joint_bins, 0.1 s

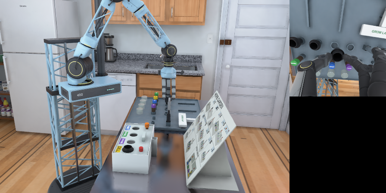R joints -45 24 15 118 -13 38 106, 366 468 1044, 3 -1 -100, 80 -60 3, 31, tips 0 -29 176, 30 107 170, 0 25 178, -30 110 169. Torso joints 580. Camera 1557 -573 1538, -77 55 -31, 58 81 1

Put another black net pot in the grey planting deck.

135 121 129 129 131 133 119 27 128 128 128 128 126 129 128 128 128 128 127 128 128
